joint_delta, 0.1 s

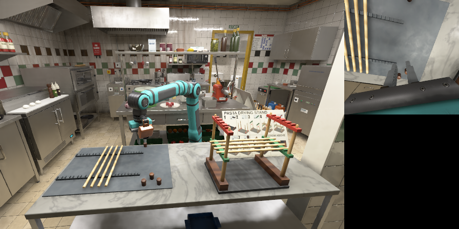R joints 60 8 83 0 89 -63, 405 -589 168, 0 1 -100, -6 100 1, 23. Base. Camera 1146 -753 589, -85 40 -34, 42 91 0

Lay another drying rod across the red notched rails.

R545526511498459550500 B500500500
